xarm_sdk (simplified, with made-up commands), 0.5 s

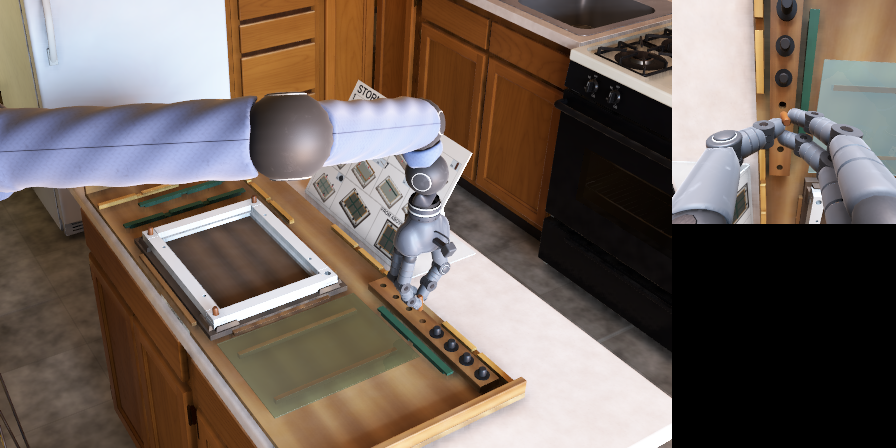R 870 -464 89, 0 0 -100, -100 6 0, 0, tips 0 -10 176, 15 14 179, -15 2 174. Base. Camera -61 -1521 1150, 48 69 -54, 82 -57 1
arm.set_servo_cartesian([869.6, -464.3, 89.0, 179.9, -0.1, -93.5])
arm.set_gripper_position(0)
arm.move_thumb(0.0, -10.0, 175.5)
arm.move_index(15.2, 13.9, 178.8)
arm.move_middle(-15.2, 2.2, 174.3)
base.move(0.0, 0.0, 0.0)

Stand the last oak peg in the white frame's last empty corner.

arm.set_servo_cartesian([832.7, -358.7, 106.7, 176.6, -1.7, -93.4])
arm.move_thumb(0.0, 3.7, 169.3)
arm.move_index(15.2, -4.1, 170.8)
arm.move_middle(-15.2, -2.5, 172.1)
